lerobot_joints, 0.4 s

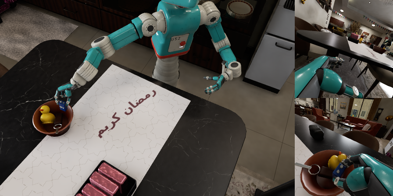R joints 25 74 11 72 22 -82 110, 297 -561 879, 54 -34 -77, -54 -84 -1, 21, tips 10 15 82, 15 46 83, 4 46 82, -7 27 38, -14 26 35. L joints 6 30 -5 106 103 -63 6, 288 77 756, -34 -91 -25, -93 36 -3, 63, tips 10 8 81, 14 -69 82, 3 -70 83, -8 -70 80, -19 -69 68. Torso joints 208. Camera 976 -465 1758, -56 20 -81, 31 95 2
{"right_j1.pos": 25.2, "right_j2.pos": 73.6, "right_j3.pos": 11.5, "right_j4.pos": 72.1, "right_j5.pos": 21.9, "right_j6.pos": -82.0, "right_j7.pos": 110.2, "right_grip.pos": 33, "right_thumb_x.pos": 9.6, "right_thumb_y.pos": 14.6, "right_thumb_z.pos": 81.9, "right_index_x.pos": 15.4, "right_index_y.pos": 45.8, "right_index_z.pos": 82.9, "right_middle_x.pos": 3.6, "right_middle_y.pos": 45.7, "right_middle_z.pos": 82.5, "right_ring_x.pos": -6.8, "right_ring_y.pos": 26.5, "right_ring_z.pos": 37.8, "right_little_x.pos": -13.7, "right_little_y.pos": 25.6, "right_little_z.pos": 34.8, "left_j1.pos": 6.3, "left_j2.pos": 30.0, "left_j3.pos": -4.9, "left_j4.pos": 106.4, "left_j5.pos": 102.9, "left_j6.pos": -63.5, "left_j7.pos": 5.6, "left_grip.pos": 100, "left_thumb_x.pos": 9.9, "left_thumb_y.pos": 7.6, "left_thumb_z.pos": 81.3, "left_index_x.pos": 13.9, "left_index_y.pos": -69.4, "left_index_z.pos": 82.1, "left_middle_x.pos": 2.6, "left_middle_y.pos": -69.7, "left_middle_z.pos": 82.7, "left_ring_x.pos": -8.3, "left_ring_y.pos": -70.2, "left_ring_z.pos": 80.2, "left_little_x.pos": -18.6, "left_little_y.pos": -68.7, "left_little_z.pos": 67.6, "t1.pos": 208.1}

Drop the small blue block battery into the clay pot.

{"right_j1.pos": 29.1, "right_j2.pos": 69.7, "right_j3.pos": 6.2, "right_j4.pos": 66.5, "right_j5.pos": 15.4, "right_j6.pos": -79.7, "right_j7.pos": 115.3, "right_grip.pos": 10, "right_thumb_x.pos": 12.1, "right_thumb_y.pos": 33.1, "right_thumb_z.pos": 76.1, "right_index_x.pos": 14.4, "right_index_y.pos": 35.4, "right_index_z.pos": 80.0, "right_middle_x.pos": 3.3, "right_middle_y.pos": 36.2, "right_middle_z.pos": 78.8, "right_ring_x.pos": -7.0, "right_ring_y.pos": 26.7, "right_ring_z.pos": 37.4, "right_little_x.pos": -12.9, "right_little_y.pos": 25.6, "right_little_z.pos": 35.7, "left_j1.pos": 6.2, "left_j2.pos": 30.0, "left_j3.pos": -4.9, "left_j4.pos": 106.4, "left_j5.pos": 102.9, "left_j6.pos": -63.5, "left_j7.pos": 5.6, "left_grip.pos": 100, "left_thumb_x.pos": 9.9, "left_thumb_y.pos": 7.6, "left_thumb_z.pos": 81.3, "left_index_x.pos": 13.9, "left_index_y.pos": -69.4, "left_index_z.pos": 82.1, "left_middle_x.pos": 2.6, "left_middle_y.pos": -69.7, "left_middle_z.pos": 82.7, "left_ring_x.pos": -8.3, "left_ring_y.pos": -70.2, "left_ring_z.pos": 80.2, "left_little_x.pos": -18.6, "left_little_y.pos": -68.7, "left_little_z.pos": 67.6, "t1.pos": 208.1}
